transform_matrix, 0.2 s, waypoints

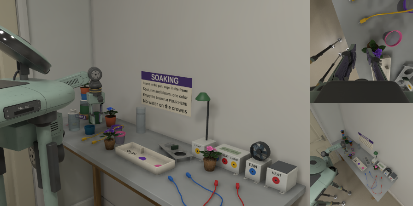R 644 72 166, 0 1 -100, 83 -56 0, 29. Base. Camera -543 -851 603, 88 43 -23, 44 -90 0
matrix: 0.555 0.832 0.002 0.644 0.832 -0.555 0.006 0.072 0.006 -0.002 -1.000 0.166; gripper: 0.029
base: 0.000 0.000 0.000

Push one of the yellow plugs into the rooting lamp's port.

matrix: 0.442 0.897 0.001 0.664 0.897 -0.442 0.006 0.090 0.006 -0.002 -1.000 0.135
